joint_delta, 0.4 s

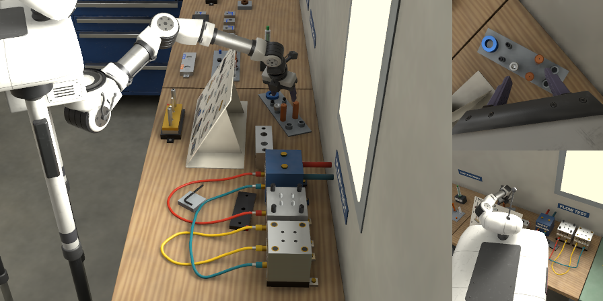R joints -40 112 120 71 83 61 -70, 928 166 112, 32 27 -91, 64 -77 0, 68. Torso joints 662. Base. Camera 157 -1522 1230, 25 77 -59, 95 -32 -1

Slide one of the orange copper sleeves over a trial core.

R501494502500505497497472 B500500500
